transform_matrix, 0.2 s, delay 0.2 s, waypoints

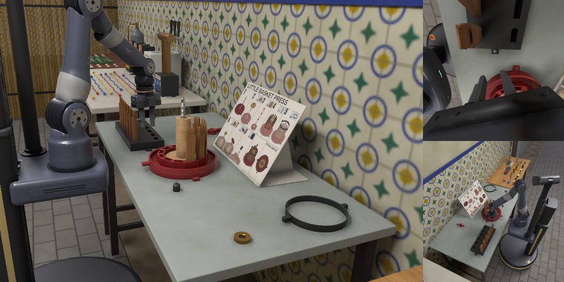R 364 144 124, 3 -8 -100, 95 32 0, 32. Base. Camera -16 -1335 587, 38 86 -33, 92 -40 3
matrix: -0.319 0.947 0.027 0.364 0.944 0.320 -0.079 0.144 -0.083 0.000 -0.997 0.124; gripper: 0.032
base: 0.000 0.000 0.000

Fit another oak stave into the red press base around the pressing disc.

matrix: -0.060 0.998 0.005 0.329 0.998 0.060 -0.017 0.177 -0.018 0.004 -1.000 0.119
